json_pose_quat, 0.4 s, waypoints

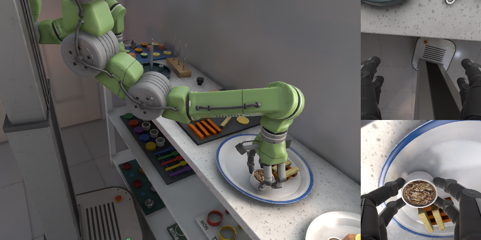R 472 -446 39, 12 -1 -99, 17 99 1, 44, tips 19 -33 147, 18 27 147, -18 28 147, -18 -33 147. L 184 187 70, 0 0 -100, 22 -98 0, 126, tips 18 74 147, 18 -74 147, -18 -74 147, -18 74 147. Base. Camera 30 -806 565, 35 74 -58, 93 -37 9
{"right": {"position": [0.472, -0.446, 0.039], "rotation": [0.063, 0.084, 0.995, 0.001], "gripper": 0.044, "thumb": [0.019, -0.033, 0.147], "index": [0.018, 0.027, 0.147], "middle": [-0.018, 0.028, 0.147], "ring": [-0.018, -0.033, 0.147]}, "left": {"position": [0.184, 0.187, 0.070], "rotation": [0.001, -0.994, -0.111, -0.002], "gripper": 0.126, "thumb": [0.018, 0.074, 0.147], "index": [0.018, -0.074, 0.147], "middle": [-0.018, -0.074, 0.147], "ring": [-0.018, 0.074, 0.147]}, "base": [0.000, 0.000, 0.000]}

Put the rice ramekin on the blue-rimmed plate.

{"right": {"position": [0.471, -0.445, 0.035], "rotation": [0.063, 0.086, 0.994, 0.003], "gripper": 0.030, "thumb": [0.018, -0.030, 0.146], "index": [0.018, 0.022, 0.146], "middle": [-0.018, 0.024, 0.146], "ring": [-0.018, -0.027, 0.146]}, "left": {"position": [0.184, 0.188, 0.070]}}
